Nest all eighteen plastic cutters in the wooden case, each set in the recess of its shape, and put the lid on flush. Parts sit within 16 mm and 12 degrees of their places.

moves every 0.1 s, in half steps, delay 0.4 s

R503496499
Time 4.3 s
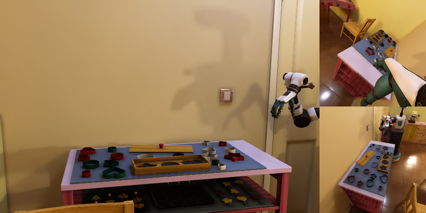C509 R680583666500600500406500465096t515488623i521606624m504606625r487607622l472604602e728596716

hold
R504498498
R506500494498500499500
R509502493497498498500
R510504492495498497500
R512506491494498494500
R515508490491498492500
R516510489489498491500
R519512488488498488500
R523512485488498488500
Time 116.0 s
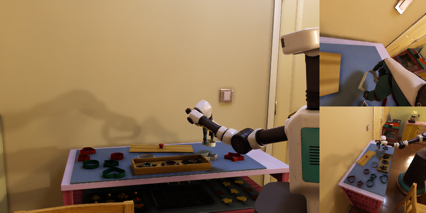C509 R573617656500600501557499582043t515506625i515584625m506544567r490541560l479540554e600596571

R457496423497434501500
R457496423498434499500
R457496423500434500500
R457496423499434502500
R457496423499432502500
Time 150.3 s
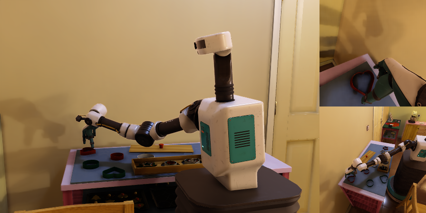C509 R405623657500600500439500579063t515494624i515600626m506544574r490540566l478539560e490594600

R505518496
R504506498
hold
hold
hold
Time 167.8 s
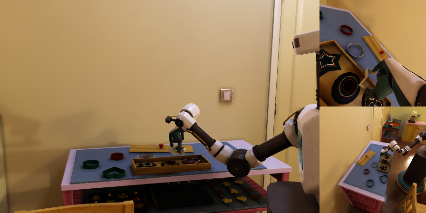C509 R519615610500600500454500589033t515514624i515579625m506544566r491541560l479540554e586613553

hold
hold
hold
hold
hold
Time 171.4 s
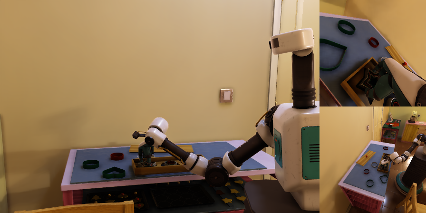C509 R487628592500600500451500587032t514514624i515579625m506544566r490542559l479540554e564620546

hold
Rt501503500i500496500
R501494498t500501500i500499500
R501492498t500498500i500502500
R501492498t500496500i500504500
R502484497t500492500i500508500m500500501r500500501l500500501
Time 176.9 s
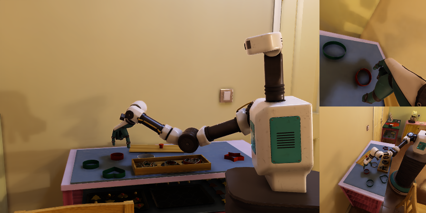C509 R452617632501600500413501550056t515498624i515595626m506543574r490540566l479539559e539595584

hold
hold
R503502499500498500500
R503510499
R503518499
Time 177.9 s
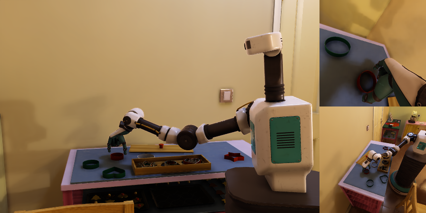C509 R449627633500600500409500542056t515498624i515595626m506543574r490540566l479539559e539594585

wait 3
Rt500512500i500489500
hold
Rt500510500i500490500
Rt500502500i500498500m500500499r500500499
Rt501503500i501496500m500500497r500500497l500500497
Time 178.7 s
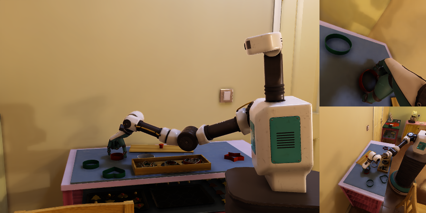C509 R448630633500600500409500542056t515498624i515595626m506543574r490540566l479539559e539595585

Rt501505500i501494500
R504484498t500506500m500500497r500500497
R504462498m500500497r500500497l501501498
R506440497499496502500m500500497l501501498
R515430497499490502500m500500497r500501498l500501498
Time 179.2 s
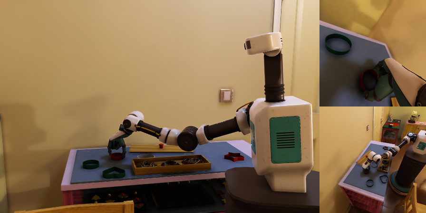C509 R448630633500600500409500542043t515507624i515586626m506543573r490540565l479539559e539595585

R538438499500478500500
R569456501500460500500
R597476501500444500500m500501499r500501498l500500499
R613488502500434500500
R618494497500430500500
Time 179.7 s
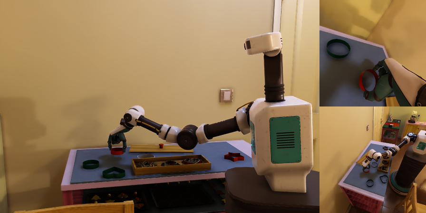C509 R449621633500600499408500539043t515507624i515586625m506544568r490540561l479540555e539593586

R620498490500428500500
R616496476498428499500
R613496462498428499500
R606496446498428499500
R599498431498428499500
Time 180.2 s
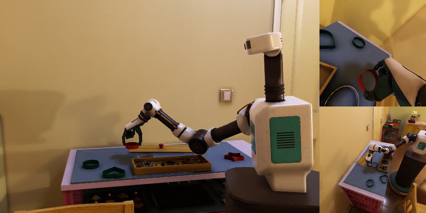C509 R471615634499600501400499495043t515507624i515586625m506544566r490542559l478540553e557604602

R590498418498432499500
R581498411498438499500
R577500406498452499500
R571506407498472499500
R563518417
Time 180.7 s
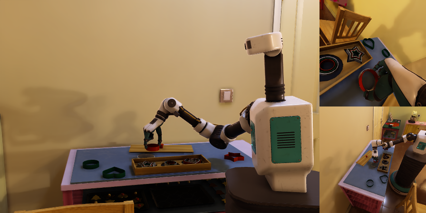C509 R495615626499600501417500444043t515507624i515586625m506544566r490542559l478540553e584602621

R542532441
R522536467
R505524487
R500508496
R499498497498500499500
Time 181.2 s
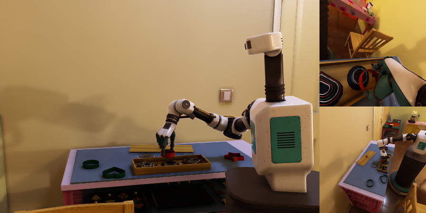C509 R516617603499600502446501416043t515507624i515586625m506544566r490542559l478540553e603591629

R501496498
hold
hold
R499498497
R495500497
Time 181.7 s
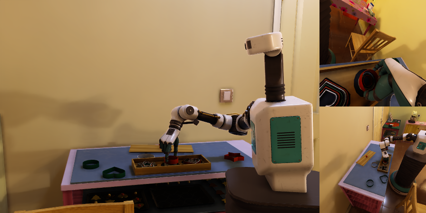C509 R518623599500600500446500416043t515507624i515586625m506544566r490542559l478540553e607590630

R495504497
R498508496t501506500
R501510498
R501510498
R501508498
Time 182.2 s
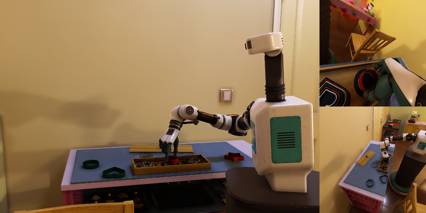C509 R518623599500600500446500416043t515507624i515586625m506544566r490542559l478540553e606591630

R501508498
R501508498
R499510497
R500510496
R502508497
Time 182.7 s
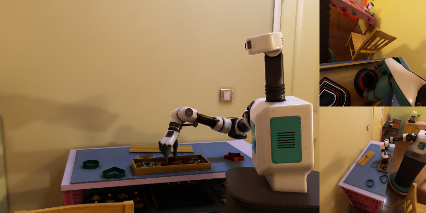C509 R518626599500600500446500416043t515507624i515586625m506544566r490542559l478540553e606594628

hold
R501498498
hold
hold
hold
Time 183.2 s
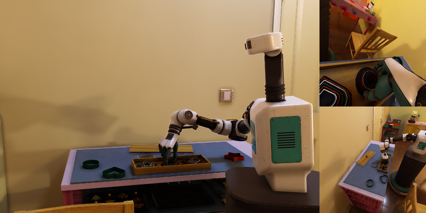C509 R518629599500600500446500416043t515507624i515586625m506544566r490542559l478540553e606596627

hold
R501496498t500503500i500497500
R499494497t499500500i500500501
R499492497t500498500i500502500
R499488497t500496500i500504500
R501470498t500489500i500511499m500500502r500500502l500500501
R500450500t500486500i500514499m500499505r500500503l500500502
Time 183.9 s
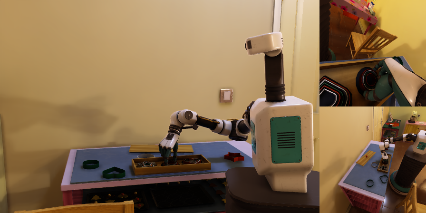C509 R518629599500600500446500416044t515507624i515586625m506544566r490542559l478540553e606596628

R497436510m500500505r500500504
R489436526500502500500m500500505l500500502
R474452559r500500502
R459470585500504500500m500500502r500500502l500500502
R441488588500504500500
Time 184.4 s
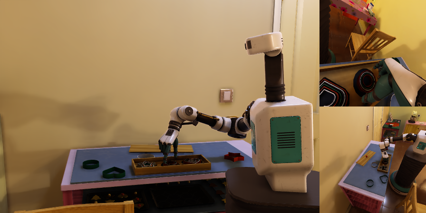C509 R518622599500600500446500416064t515494624i515601625m506544570r490542561l478540555e605593629

R425494572r500500502l500500502
R409498525500502500500r500499501
R399498478r500499501
R397498442503504499500m500500501r500499501l501499501
R402496426
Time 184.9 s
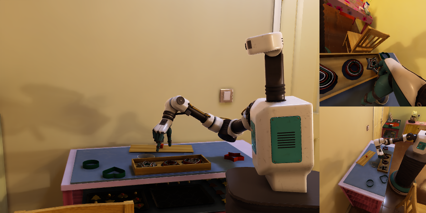C509 R510614615499600500443499418067t515491624i515602625m506544573r490542564l478540557e594596626

R409496418504504500500l501499501
R414496414502504501500
R417496412502504501500
R417496412
R417494412502504501500
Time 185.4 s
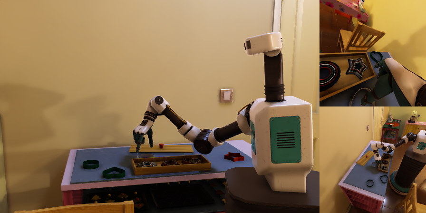C509 R486614611500600499442499419067t515491624i515602625m506544574r490540566l478540559e561604605

R417496412
R423506418501504503500
R433520428
R457536451502502501500
R478542475
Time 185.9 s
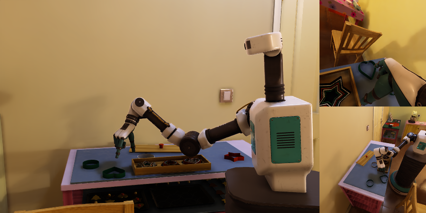C509 R465614590500600500439500420067t515491624i515602625m506544574r490540566l479539560e542600583

R495530492
R501512498
hold
hold
hold
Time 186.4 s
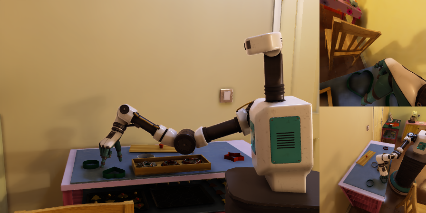C509 R450620575501600500438501421067t515491624i515602625m506544574r490540566l479539560e534594570

R502500497t500497499i500503499
R503506495
R503518495
R503530495
R504532498
R504524498
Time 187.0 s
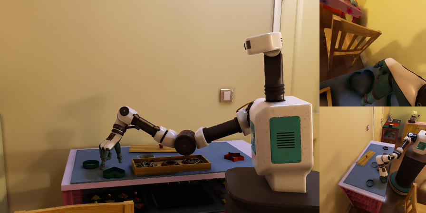C509 R450623575500600500438500422069t515490624i515604624m506544574r490540566l479539560e534595570

R501510498
hold
hold
hold
hold
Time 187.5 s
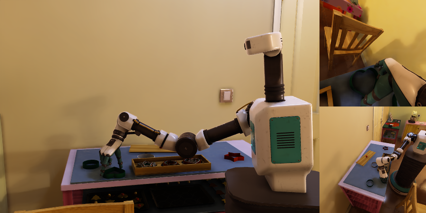C509 R450630575500600500438500422072t515488623i515605624m506544574r490540566l479539560e536598569

hold
Rt500504501i500496501
Rt500510501i500490501
Rt500509501
Rt500506500i500493500
Rt500503501i500496501
Rt500507502i500492502m500500497r500500498l500500498
Rr500500497
R503484499t500508501m500500497l501500497
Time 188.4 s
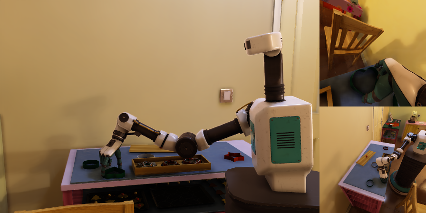C509 R450630575500600500438500422060t515496624i515597625m506544574r490540566l479539560e536598569

R503466499m500500497r500500497
R503446499m500500497r500500497l500500498
R502438497m500500497r500500497l500500498
R502448497500516500500
R502466497500536500500
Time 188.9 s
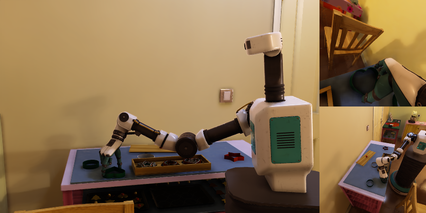C509 R450629575500600500438500422059t515496625i515596625m506544571r490540563l479539557e536598569

R504480498500554500500m500500498r499501499l500501499
R504482498500558500500
R502482497500560500500
R500482496500558500500
R501488498500542500500
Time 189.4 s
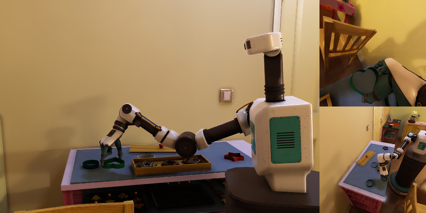C509 R450618575500600500430500429059t515496624i515596625m506544568r491540560l479539555e535597569

R501492498500520500500
hold
hold
hold
B499501498
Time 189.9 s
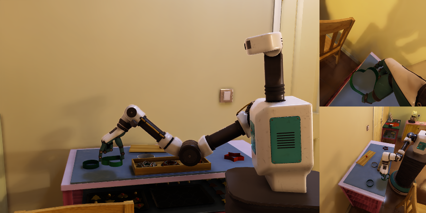C509 R450615575500600500405500470059t515496624i515596625m506544566r490541560l478540554e538605562

B497505491
B492511479
B486519465
B481526452
B478532441
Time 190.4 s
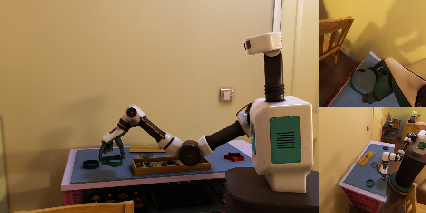C509 R450615575500600500404500471059t515496624i515596625m506544566r490541560l478540554e538605562

B476536433
B474539426
B472542422
B472542422
B473541425
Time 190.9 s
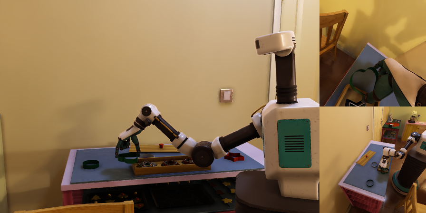C509 R471615586500600500401500486059t515496624i515596625m506544566r490541560l478540554e552605559

B474539428
B476535436
B480529445
B484523456
B489516469
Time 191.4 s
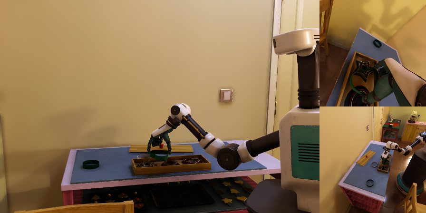C509 R508615597500600500401500514059t515496624i515596625m506544566r490541560l478540554e578605550

B493509483
hold
hold
hold
R509496501500524500500 B500500499
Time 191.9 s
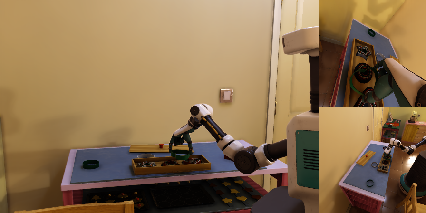C509 R530615599500600500405500530059t515496624i515596625m506544566r490541560l478540554e594605539

R518494501500548500500
R521494503500562500500
R523496509500564500500
R522498510501564498500
R522498510501564498500
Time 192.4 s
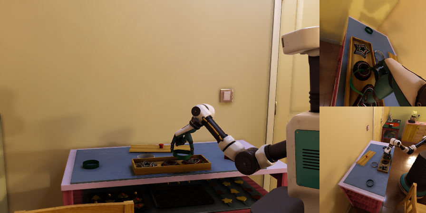C509 R532615600500600499408500540059t515496624i515596625m506544566r490541560l478540554e595605538

R521496508501564498500
R524498507501564498500
R522498506501562498500
R523498509500562500500
R520498509500564500500
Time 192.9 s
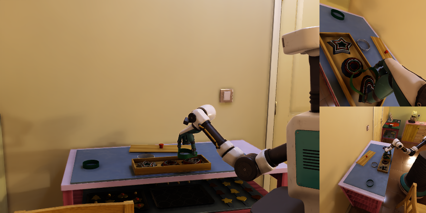C509 R538615603500600500442500582059t515496624i515596625m506544566r490541560l478540554e593609531

R520500509500564500500
R521502508501564498500
R521506508501564498500
R519508507501562498500
R516514505500560500500
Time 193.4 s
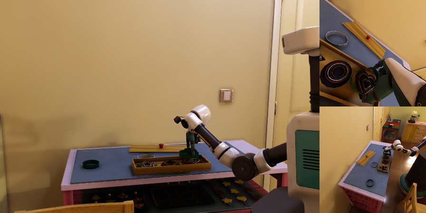C509 R543615606500600499493500600059t515496624i515596625m506544566r490541560l478540554e590608528

R512520503502548501500
R509528501500532500500
R504520500500516500500
hold
hold
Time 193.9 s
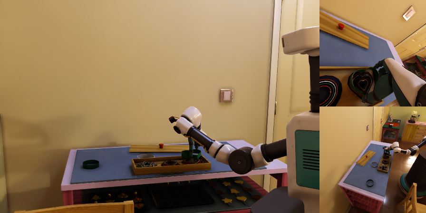C509 R547619608500600500544500590059t515496624i515596625m506544566r490541560l478540554e586602530

hold
hold
hold
R500496496
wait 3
R500498496
R500498493
R498500492
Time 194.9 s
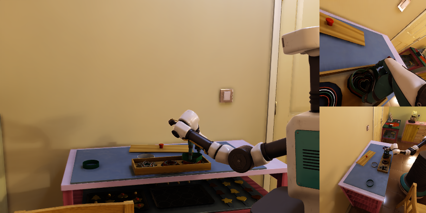C509 R548622608500600500553500585059t515496624i515596625m506544566r490541560l478540554e586601531

R500502493
R500506496
R501508498
R499510497
R499510497
R499508497
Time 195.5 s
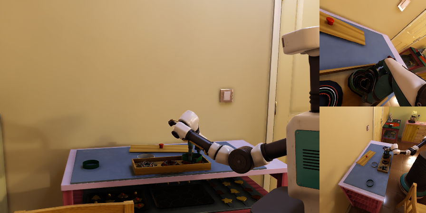C509 R548623607500600500553500585059t515496624i515596625m506544566r490541560l478540554e586601530

R501508498
R502508497
R502510497
R499508497
R499504497
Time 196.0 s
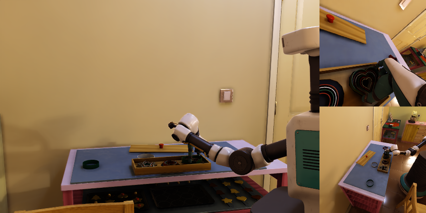C509 R548626607500600500553500585059t515496624i515596625m506544566r490541560l478540554e587602530

hold
hold
Rt500505501i500495501
R499494497t500501500i500499500
R499492497t500498500i500501500
